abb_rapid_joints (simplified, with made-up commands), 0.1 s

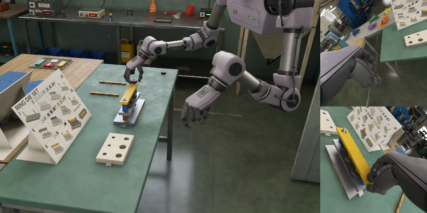R joints -9 30 99 26 -53 5, 440 -432 153, -1 -2 -100, 100 2 -1, 40, tips 15 19 124, 23 74 125, 5 74 126, -11 40 66, -27 38 59. L joints -1 13 129 11 -91 8, 438 311 313, 0 0 -100, -100 0 0, 36, tips 15 -21 124, 23 -72 125, 5 -72 126, -11 -40 66, -27 -37 59. Torso joints 673. Base. Camera 873 1113 869, -31 -82 -48, -94 35 2
T_ROB_R: MoveAbsJ [-8.7,29.6,99.3,25.6,-53.2,4.6], v10, fine, tool0;
T_ROB_R: g_MoveTo 39.8;
T_ROB_R: Set_thumb [14.8,19.5,124.3];
T_ROB_R: Set_index [22.9,74.3,125.4];
T_ROB_R: Set_middle [5.0,74.4,125.6];
T_ROB_R: Set_ring [-11.3,40.4,65.9];
T_ROB_R: Set_little [-27.1,37.9,59.3];
T_ROB_L: MoveAbsJ [-0.6,13.5,129.0,10.6,-90.9,8.5], v10, fine, tool0;
T_ROB_L: g_MoveTo 36.1;
T_ROB_L: Set_thumb [15.0,-21.2,124.1];
T_ROB_L: Set_index [22.8,-72.4,125.4];
T_ROB_L: Set_middle [5.0,-72.1,125.5];
T_ROB_L: Set_ring [-11.3,-39.9,66.1];
T_ROB_L: Set_little [-27.0,-37.3,59.5];
Set_torso [672.8];
Set_base [0.0,0.0,0.0];

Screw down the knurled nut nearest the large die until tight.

T_ROB_R: MoveAbsJ [-5.1,37.3,94.8,55.2,-56.1,-31.8], v1500, fine, tool0;
T_ROB_R: Set_thumb [14.7,18.9,124.5];
T_ROB_R: Set_index [23.4,74.6,125.4];
T_ROB_R: Set_middle [5.0,74.9,125.6];
T_ROB_R: Set_ring [-11.5,40.4,66.1];
T_ROB_R: Set_little [-27.3,37.8,58.7];
T_ROB_L: MoveAbsJ [-0.5,13.5,128.9,10.5,-90.9,8.4], v10, fine, tool0;
T_ROB_L: g_MoveTo 36.2;
T_ROB_L: Set_thumb [15.1,-21.4,124.5];
T_ROB_L: Set_index [23.1,-71.7,125.5];
T_ROB_L: Set_middle [5.0,-71.9,125.6];
T_ROB_L: Set_ring [-11.3,-39.7,66.0];
T_ROB_L: Set_little [-27.1,-37.3,59.3];
